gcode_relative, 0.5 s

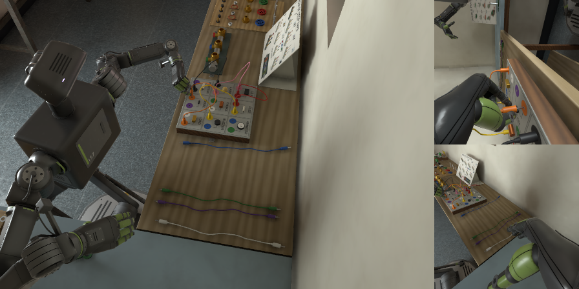R 321 -278 378, -31 38 -87, 77 64 1, 96, tips 15 -12 123, 21 106 124, 4 106 125, -13 107 122, -28 104 102. L 224 517 76, 76 -8 -65, 1 99 -12, 2, tips 15 -33 124, 16 -57 126, 7 -44 65, -10 -42 58, -21 -41 52. Base. Camera 698 -531 1247, -18 56 -81, 94 33 2

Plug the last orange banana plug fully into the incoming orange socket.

T2 G91 G1 X1.1 Y-0.1 Z-4.8 A-0.1 B-0.1 C0.0 S0.0
T2 M100 (middle) -1.0 0.3 1.1
T2 M100 (ring) 0.0 0.0 1.1
T2 M100 (little) 0.3 0.5 1.1
